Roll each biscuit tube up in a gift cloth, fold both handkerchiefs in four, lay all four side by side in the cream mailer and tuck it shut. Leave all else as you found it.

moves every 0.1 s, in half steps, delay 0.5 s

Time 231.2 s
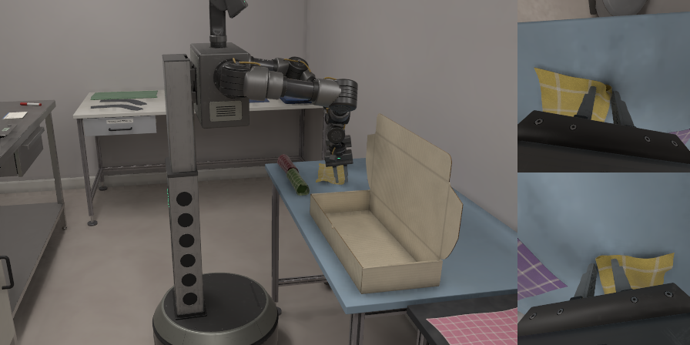C520 R582688756518598506402517513028e570586701 L590688809515598491598484487028e538587847

R518492512504472505500 L470490496498472505500
R519494514504468505500 L464494492498468505500
R519494514502466506500 L464496487498468505500
R518494516502468506504 L468496488497468503504
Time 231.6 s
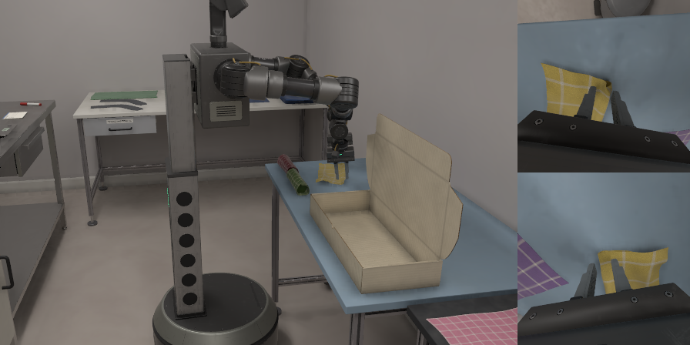C520 R583684757512599508401512511032e571584700 L589685808510599491599489489031e539585846

R518494516502468504500 L470496487497468503500
R517494519503468503500 L469494485495468504500
R513494520502466506500 L471494482495468504500
R511496519502468506504 L472496481495468504505
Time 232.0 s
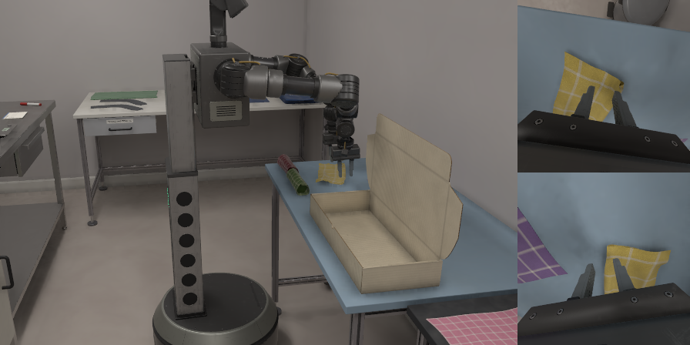C520 R587683759507599512401508491034e571582699 L583683807508599492599493509033e538584849

R510496522502468506500 L474496481497468503500
R508496523502468504500 L477496482496468502500e499504503
R508494523500466504500 L479494481494468502500
R505496522500468504504 L480496480494468502504
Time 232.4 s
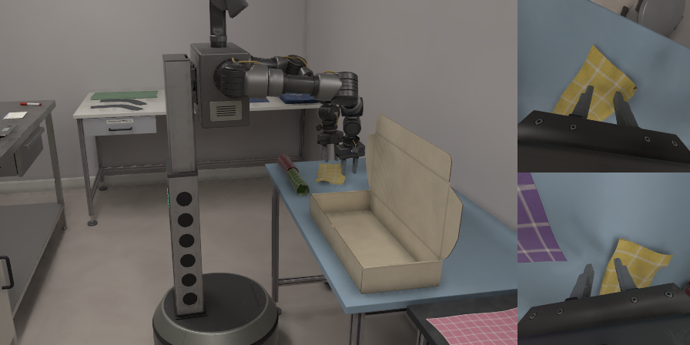C520 R590682762501599514405505469038e571581703 L577682804508599491595495531037e536585852

R502498525502468504500 L482498479496466502500
R500502526502468504500 L484504479497466499500
R496504526502466504500 L488506477497468499500
R493506525501466502504 L490506476497468499503
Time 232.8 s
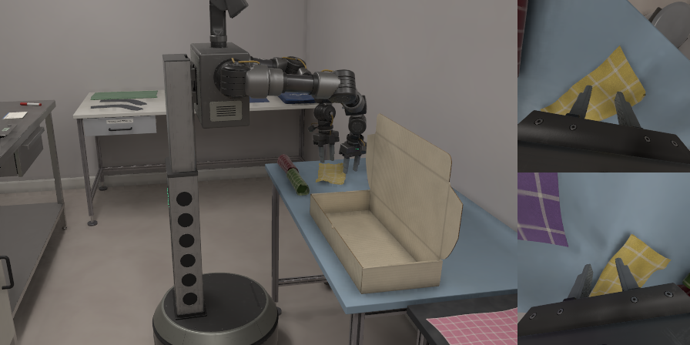C520 R592681767494599515414502448042e569580709 L572681801508599490586498552042e535587853

R491508526503468501500 L490506478499468498500
R490508526503468503500e479524542 L492508477499466498500
R489508524502468504500e474526546 L495508478499468498500
R485508522502466504504e472526547 L496508480499468498504
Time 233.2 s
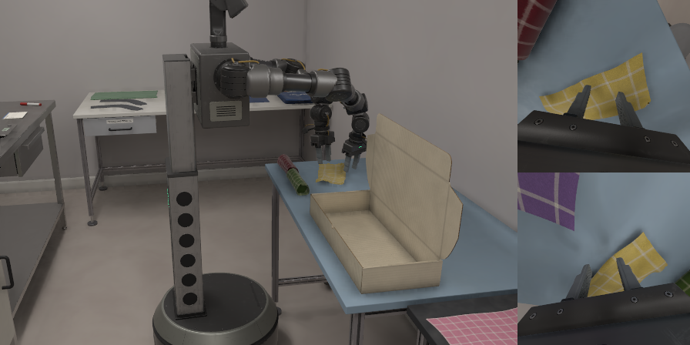C520 R593681772487598513429500430046e567580718 L568681796510599490571500570046e535589853

R485508522501466502500e474516546 L497508482498466496500
R483508521501468502500e474512542 L499506483498466496500
R482506519501468502500 L499506483499468498500
R483504516501472502500 L501506487499472498503
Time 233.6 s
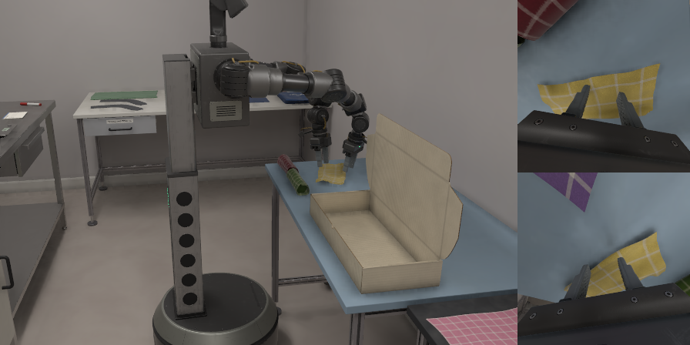C520 R591682777483598511447500415050e563583727 L567683792513599491553500585049e535593851

R486506513501478502500 L502506490499478498500
R491504508501486502503 L502502495499486498500
hold
R500500500500498500500 L500500500
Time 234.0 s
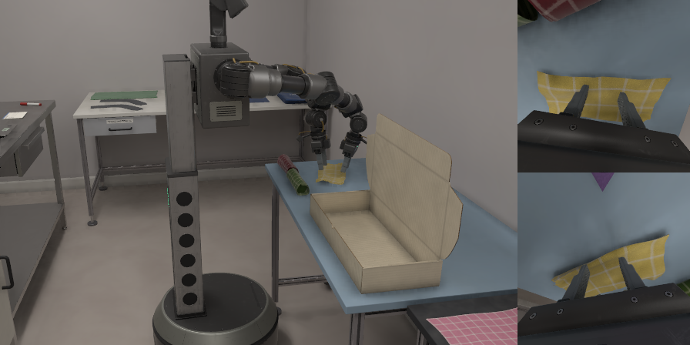C520 R588684781479597507468500405054e558587736 L566684788517598494532500595053e536596847

hold
hold
hold
hold
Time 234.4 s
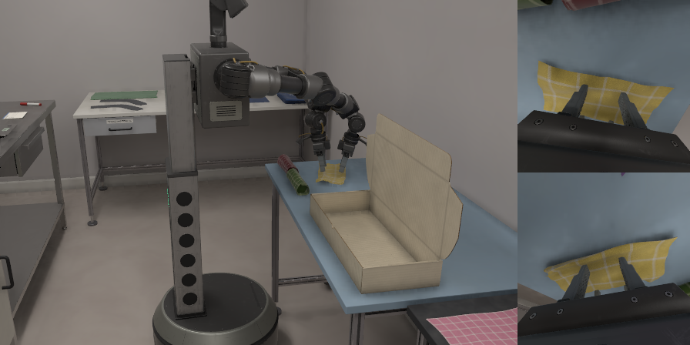C520 R585684783476597505481500402057e554588742 L566685787519598496519501598056e536598844

hold
hold
R499500498
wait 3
R502504499 L502502499
R502508499 L504506498
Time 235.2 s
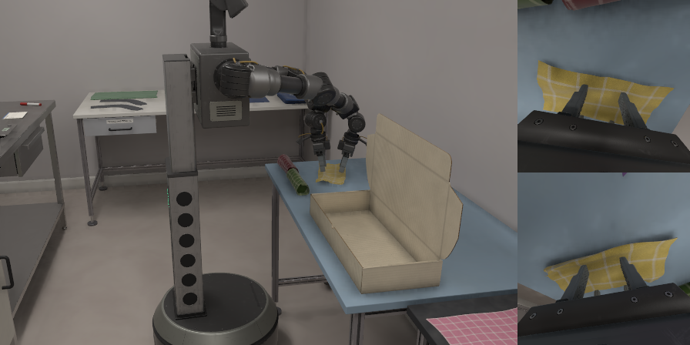C520 R585685783476597505482500402057e554589742 L566685787519598496519501598056e536598844

R499512498501500502500 L506510498
R499512498 L507512497501500497500
R501512497501500502500 L507514495
R499512498 L505512496
R500510500e487522510 L502510499
